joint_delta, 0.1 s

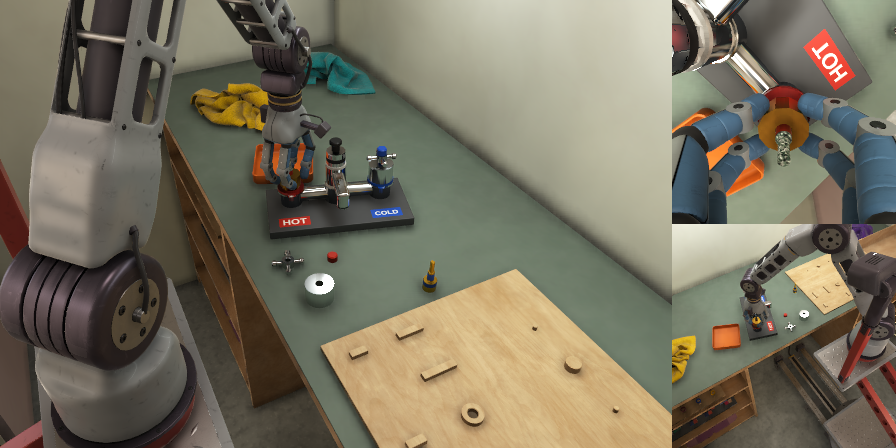R joints -43 29 111 0 40 -170, 659 350 85, -1 0 -100, -83 -55 1, 21, tips 19 -18 146, 18 19 146, -18 19 147, -18 -20 147. Torso joints 393. Base. Camera 348 -484 690, 34 69 -64, 90 -44 -1

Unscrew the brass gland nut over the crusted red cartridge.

R500500500500500537506t500495499i500504500m500504499r500496499 B500500500
